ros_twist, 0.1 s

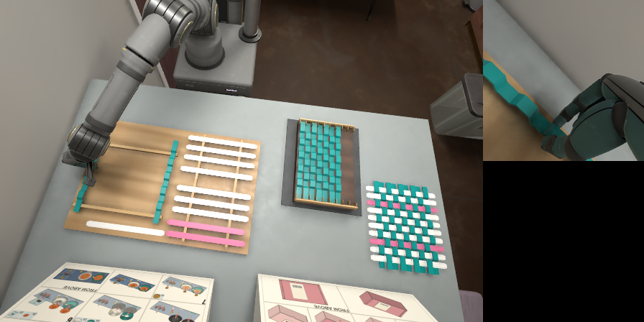R 543 -261 30, 0 0 -100, -3 -100 0, 6, tips 13 25 105, 13 50 105, 5 37 61. Base. Camera 708 170 690, -33 1 -94, -10 99 5

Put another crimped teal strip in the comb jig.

twist: {linear: {x: 0.000, y: 0.000, z: 0.039}, angular: {x: 0.00, y: 0.00, z: 0.00}}
gripper: {position: 0.003}
thumb: {thumb_x: 0.000, thumb_y: 0.000, thumb_z: 0.000}
index: {index_x: 0.000, index_y: 0.000, index_z: 0.000}
middle: {middle_x: 0.000, middle_y: 0.000, middle_z: 0.000}
cmd_vel: {linear: {x: 0.000, y: 0.000}, angular: {z: 0.00}}
